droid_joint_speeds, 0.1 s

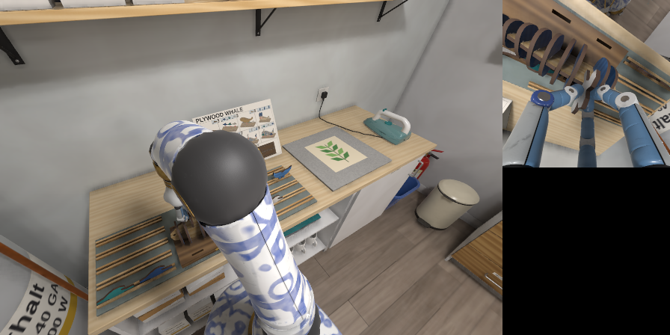R joints -41 15 -32 112 10 55 -85, 449 95 176, 1 1 -100, 1 100 1, 4, tips 0 -13 147, 7 6 146, -6 6 147. Torso joints 521. Base. Camera 12 110 731, 64 -36 -68, -50 -87 0

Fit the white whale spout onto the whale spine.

[0.00, 0.00, 0.00, 0.00, 0.00, 0.00, 0.00, 0.96, 0.000, -0.018, -0.001, 0.014, 0.014, 0.000, -0.016, 0.014, 0.000, 0.000, 0.000, 0.000, 0.00]
